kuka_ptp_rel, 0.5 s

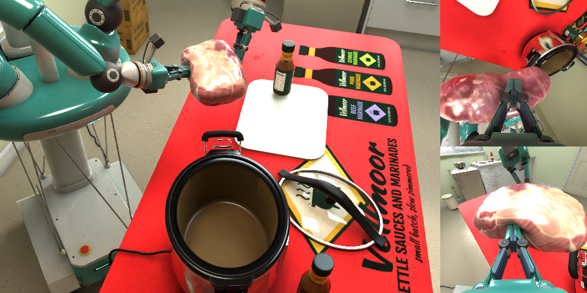R joints -37 51 103 97 43 37, 395 290 303, -9 94 -32, 100 9 -1, 0. L joints 44 14 93 25 69 25, 425 427 313, 34 -52 -78, 91 -4 42, 0. Torso joints 561. Camera 1233 -159 970, -59 40 -70, 53 85 3

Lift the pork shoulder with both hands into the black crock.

R: PTP_REL {A1 4.70, A2 -0.56, A3 -5.84, A4 -9.11, A5 -0.63, A6 9.17}
R: GRIP(0.4)
L: PTP_REL {A1 -7.52, A2 3.57, A3 -4.83, A4 -0.11, A5 -2.67, A6 6.42}
L: GRIP(0.1)
